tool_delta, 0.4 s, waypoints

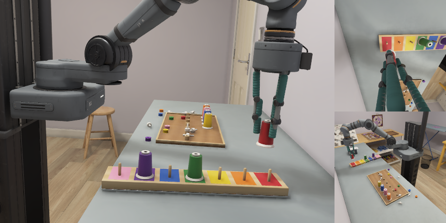R 244 190 709, -1 100 0, -74 -1 -67, 31. Base. Camera 335, 1 22 98, 100 -5 0

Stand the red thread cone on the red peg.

R525512537501502502495 B500500500
